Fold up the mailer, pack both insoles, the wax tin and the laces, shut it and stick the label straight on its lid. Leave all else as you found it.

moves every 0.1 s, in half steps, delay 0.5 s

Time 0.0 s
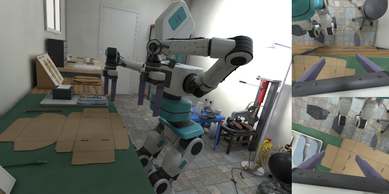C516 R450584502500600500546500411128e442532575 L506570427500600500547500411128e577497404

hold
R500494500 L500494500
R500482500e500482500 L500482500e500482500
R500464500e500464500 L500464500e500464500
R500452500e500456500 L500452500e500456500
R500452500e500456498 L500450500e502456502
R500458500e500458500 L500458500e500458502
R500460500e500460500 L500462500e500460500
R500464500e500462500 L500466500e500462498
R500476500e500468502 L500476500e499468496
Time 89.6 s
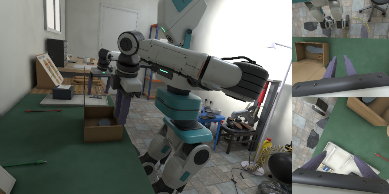C516 R425587531487598517418499443115e466524587 L481567389492597523547524415030e556517352

R476508565500514500500
R484506542
R493504521
hold
hold
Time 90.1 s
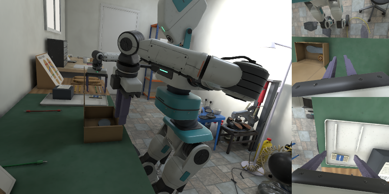C516 R416592560496598520402500482115e473525596 L481567389492597523547524415030e556516352

hold
R501528506
R500554514500498500500
R500558516
R500548512
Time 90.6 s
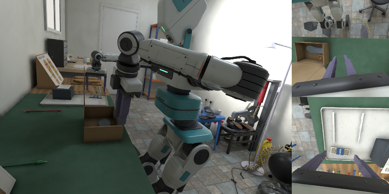C516 R413593568497598520401500485115e476526599 L481567389492597523547524415030e556516352

R501536508
R499524506
hold
R500502500
R500500498500498500470
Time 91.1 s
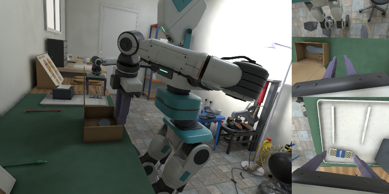C516 R413604571497598520401500484115e477529599 L481567389492597523547524415030e556516352

hold
R500500500500500500500
hold
hold
hold
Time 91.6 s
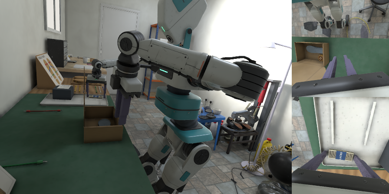C516 R413607571497598520401500484115e477530599 L481567389492597523547524415030e556516352

R502448488
R504396474500496500500
R510382457500470500500
R519398440500444500500e500466498
R533436416502428500500
R542472393502422498500
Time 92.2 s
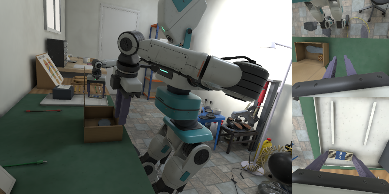C516 R413607571497598520401500484097e477530599 L481567389492597523547524415030e556516352

R546494381500422498500
R548498378498422498500
R550498378498420498500
R548498378498420500500
R546498377498420500500e463492450
